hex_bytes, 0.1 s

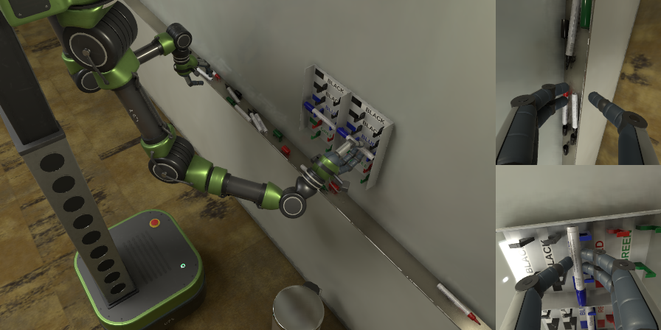R 287 888 840, 82 0 57, -1 100 2, 9, tips 0 -15 144, 12 11 146, -12 11 146. L -195 1087 1434, 51 79 35, -65 62 -44, 29, tips 0 24 145, 12 -22 146, -12 -23 147. Base. Camera 1153, -1 75 66, 100 2 0

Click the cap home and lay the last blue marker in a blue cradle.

7FF828803800800800FF2800800800800800800800800800800800800800800800C54800800800800800800800800800800800800
